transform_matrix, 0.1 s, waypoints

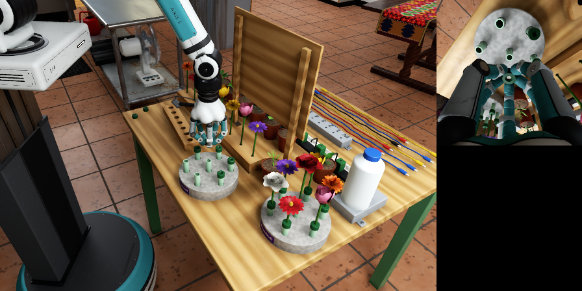R 578 -15 970, 0 0 -100, 88 47 0, 18, tips 0 -18 146, 17 -5 147, 10 13 146, -10 14 146, -16 -5 147. Base. Camera 669 -820 1578, -6 79 -61, 100 8 1
matrix: -0.466 0.885 -0.002 0.578 0.885 0.466 0.000 -0.015 0.001 -0.002 -1.000 0.970; gripper: 0.018; thumb: 0.000 -0.018 0.146; index: 0.017 -0.005 0.147; middle: 0.010 0.013 0.146; ring: -0.010 0.014 0.146; little: -0.016 -0.005 0.147
base: 0.000 0.000 0.000

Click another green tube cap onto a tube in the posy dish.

matrix: -0.466 0.885 -0.002 0.578 0.885 0.466 0.000 -0.015 0.001 -0.002 -1.000 0.958; gripper: 0.004; thumb: 0.000 -0.007 0.140; index: -0.001 -0.001 0.137; middle: 0.000 0.000 0.137; ring: -0.002 0.001 0.138; little: 0.001 0.001 0.137
base: 0.001 0.000 0.000
